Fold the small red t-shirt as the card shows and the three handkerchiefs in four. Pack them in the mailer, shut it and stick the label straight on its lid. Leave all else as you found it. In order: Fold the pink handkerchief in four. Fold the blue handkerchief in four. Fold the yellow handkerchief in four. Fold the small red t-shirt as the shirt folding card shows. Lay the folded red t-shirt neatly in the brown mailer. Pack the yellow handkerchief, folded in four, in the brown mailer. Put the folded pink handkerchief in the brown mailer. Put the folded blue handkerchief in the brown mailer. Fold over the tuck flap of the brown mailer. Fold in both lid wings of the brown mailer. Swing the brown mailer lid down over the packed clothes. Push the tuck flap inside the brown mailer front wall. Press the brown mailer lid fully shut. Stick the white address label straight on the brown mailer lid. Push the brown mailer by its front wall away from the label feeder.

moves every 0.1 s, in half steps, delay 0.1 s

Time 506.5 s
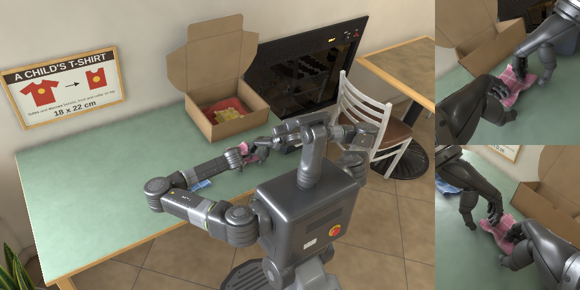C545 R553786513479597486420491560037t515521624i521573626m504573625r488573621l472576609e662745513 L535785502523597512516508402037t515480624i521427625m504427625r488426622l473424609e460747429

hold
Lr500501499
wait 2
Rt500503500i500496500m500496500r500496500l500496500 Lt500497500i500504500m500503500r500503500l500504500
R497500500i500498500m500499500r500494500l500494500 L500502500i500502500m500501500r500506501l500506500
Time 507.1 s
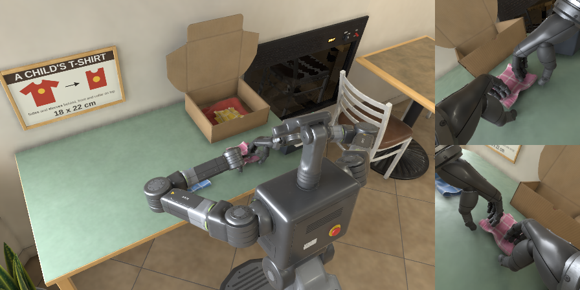C545 R553786513479597486420491560037t515521624i521573626m504573625r488573621l472576609e662745513 L535785502523597512516508402037t515480624i521427625m504427625r488427621l473424609e460747429

R496500501t500508499i500495499m500499500l500494500 L498500504t500492499i500504499m500502500l500506500
R494500502t501513497i500493498m500497499r500496500l500495500 L500500506t501486497i500506498m500503499r500505500l500504500
R494498502t500510498r500497500 L500500506t501490498i500505499l500503500
R494498502t501511497i499494499m500496499r500497500l501498500 L498500504t501489497i500506499m500503499r500502500l500503500
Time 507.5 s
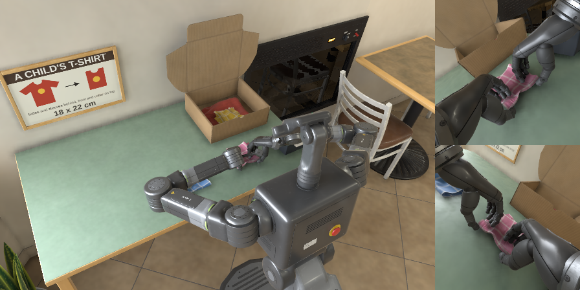C545 R552786513479597486420491560022t516531622i521565624m504570624r488566621l472568609e661745513 L535786503523597512516508402021t516469623i521434624m504431624r488434621l472431609e461747430

R496498501t501509498i499495499m500497499l501498500 L500500503t500492498i500506499m500503500r500502500l500503500
R496498501i500495500m500497500r500498500l500497500 L500500503t500493498m500503500
R493498501t500505499m500497500r500498501l500497500 L498500504t500495499i500504499m500503500r500502501l500502500
R493500501i500497499m500497500r500498501l500497500 L498500504i500503500m500503500r500502501l500503500
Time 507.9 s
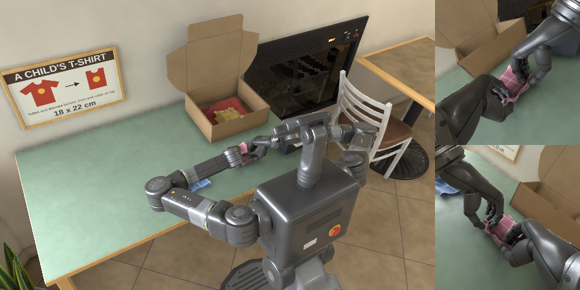C545 R551786514479597486420491560007t517540620i521559624m504566624r488563621l472565609e660746514 L535786504523597512516508402007t516460620i521440623m504435624r488437621l472434609e461747430

R494500502t500504499i500496499m500496500r500497500l500497500 L500500506t500497500i500503500r500502501
R494500502l500497500 L500500506t500497500i500503500m500502500r500501500l500503500
R496500501 L498500504m500502500r500501500l500503500
R497500500t500504499i500496499m500498500r499499501l500498500 Lt500496499i500504499m500503500r499501501l500503500
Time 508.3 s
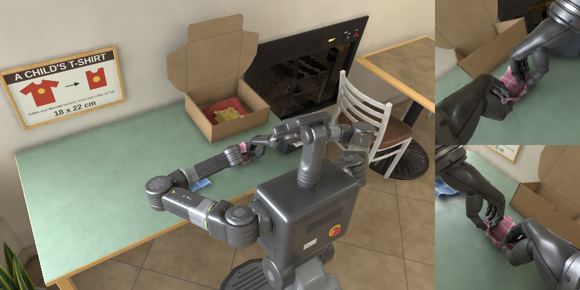C545 R550786515479597486420491560003t517542620i521558624m504562624r488559621l472562609e659746514 L535786505523597512516508402002t516457621i521442623m504438623r488441621l472438609e461747431

Rt500505499m500498500 L500500500r499501501
Ri500495499m500498500r500499501l500498500 Lt500495498i500504499m500502500l500502500
Rt500506499m500498500 L499502498i500504499m500502500r500501500
Rt500506498i499494498r500499500l500498500 Li499505499m500502500
Rt500507497i499493498m500497499r500498500l500498500 Lt500494498m500502500l500501500
Lm500502500r500501501l500501500
Lt500493498i500506499m500502500l501502500
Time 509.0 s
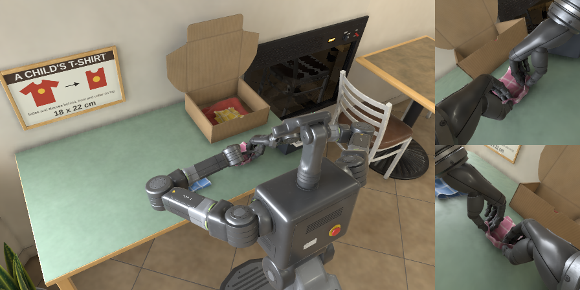C545 R550786515479597486420491560001t516542621i521557624m504558624r488556621l472557609e659746514 L535785506523597512516509402000t516458621i520443624m504442624r488444621l472442609e461747431

Rt500508498
Rl500499500 Lt501492497i500506498m500502499r500501500
Ri500493498 Lt501491497i500507497m500503499r500502500l500502500
Ri500492498m500497500r500498500l500499500
Rt500509497 Li500507498
Ri499491497l500499500
Rt500510496i499491497m500497499r500498500l500498500
Ri499490497 Li499508497m500503499r500501500
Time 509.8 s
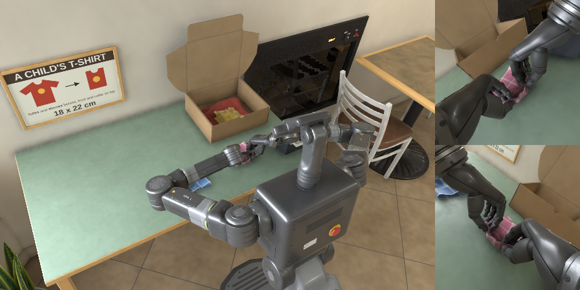C545 R550785515479597486420491560000t516542622i521557625m504557624r488554621l472555609e658746514 L535785506523597512516509402000t517458622i521444625m504444624r488447621l473445609e461746431

Lt500490496
Rm500497499
Rr500498500 Ll500501500
Rt500511496
Rm501497499
R500496497l501499500 L500496497
R500488497 L500488497
R500478500m500496499 L500478500
